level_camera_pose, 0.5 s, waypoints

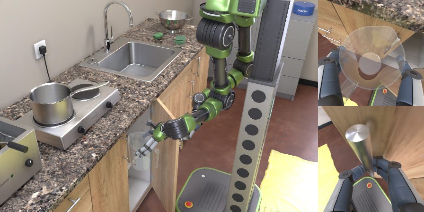R 127 1110 1410, -64 63 -43, -55 0 83, 0, tips 0 0 141, 12 -2 142, -12 1 144. L -58 983 1203, -70 71 8, 12 1 99, 116, tips 0 70 146, 12 -67 149, -12 -59 147. Camera 1855, 1 54 84, 100 -2 0
R532778602436563457445500583000t500500500i500500500m500500500 L486746551430571508512501599116t500500500i500500500m500500500

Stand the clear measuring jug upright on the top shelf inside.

R533778603436564457445501583000t500520486i500485492m500482489 L491791580441571539554499584101t500490503i500506501m500514501
